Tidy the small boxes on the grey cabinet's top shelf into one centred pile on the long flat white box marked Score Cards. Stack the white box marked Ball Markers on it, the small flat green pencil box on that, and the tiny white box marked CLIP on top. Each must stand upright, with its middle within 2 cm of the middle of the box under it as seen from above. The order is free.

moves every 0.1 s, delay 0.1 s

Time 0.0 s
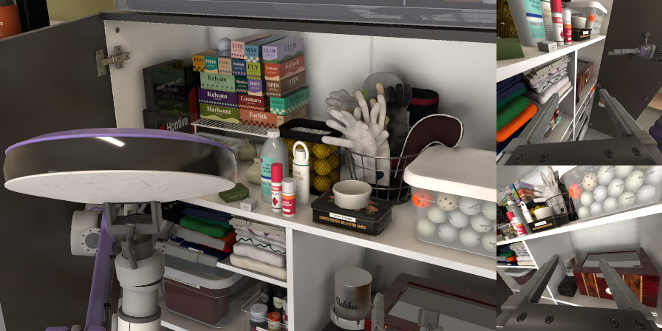C521 R557653470518507598592534481080e448656376 L479655523595529485489486402080e433644430

hold
R500498500 L500498500
R500493500e500494499 L500493500e500494500
R500487500e500487498 L500487500e499486499
R500482500e500482498 L500482500e499481499
R500478500e501481499 L500478500e499480500
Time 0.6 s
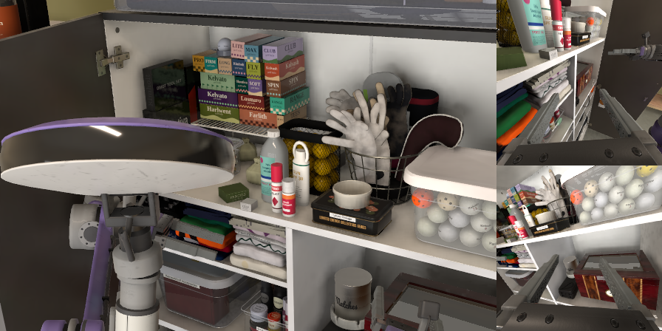C521 R557649470518507598592534481080e448653376 L479650523595529485489486402080e432641430

R500475500e501481500 L500475500e499480501
R500476501e501481500 L500475501e500481501
R500480501e501482500 L500480501e500481500
R500481500e500482501 L501482500e500481500
R501480500e500482501 L501480500e501480499
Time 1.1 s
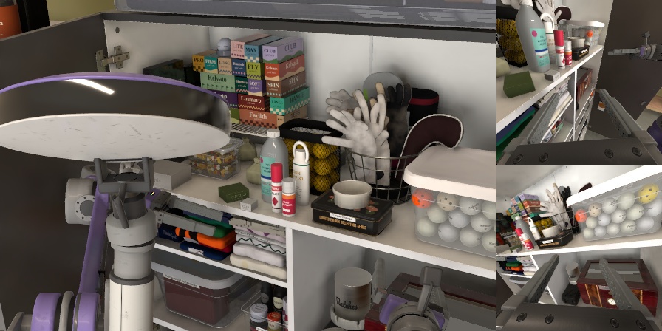C521 R557636470518507598592534481080e449643376 L479637523595529485489486402080e432630430

R501479500e500482501 L500479500e501480500
R500480500e500482502 L500480500e501480500
R500480500e499482501 L500480501e501479500
R500479501e500482502 L500479501e501479500
R500479501e499482502 L500479500501500500500e502479499
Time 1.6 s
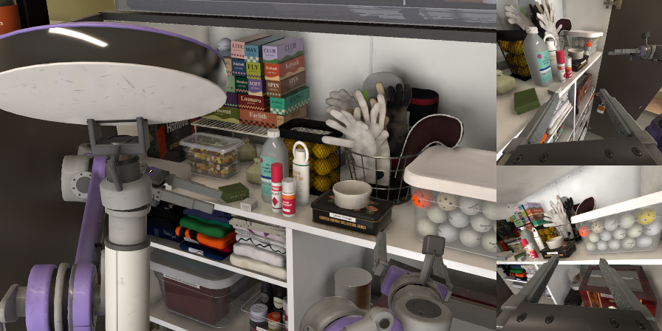C521 R557624470518507598592534481080e448633377 L479625524595529485489486402080e432619430

R500481500e499483503 L500481500e502478499
R500481500e498483504 L500482500e502478499
R500484500e498485505 L500484500e503478499
R500489500500500500500e497487506 L500489500499500500500e503479499
L500495500e502487499
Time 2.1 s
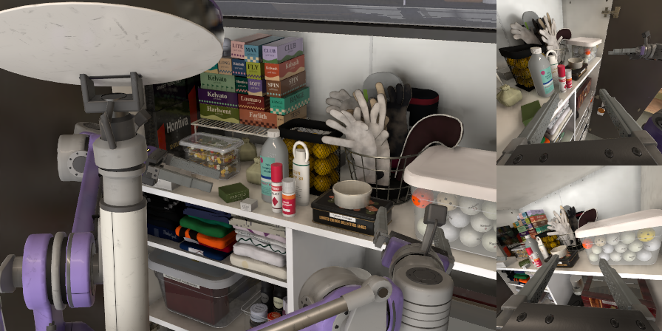C521 R557614470518507598592534481080e448623379 L479615523595529486489487401080e434607430

R500501500 L500500500
hold
hold
hold
hold
